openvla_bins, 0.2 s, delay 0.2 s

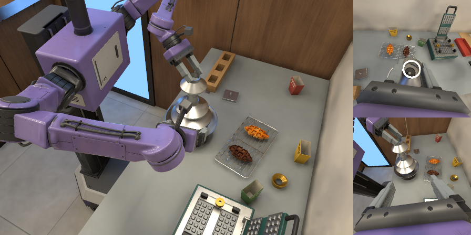R 26 32 750, 27 -15 95, 95 20 -23, 94. L 63 -152 960, 57 81 15, -66 56 -50, 45. Base. Camera 956, 0 -66 -75

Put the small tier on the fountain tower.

128 128 128 128 128 128 255 129 132 133 128 128 128 96 128 128 128
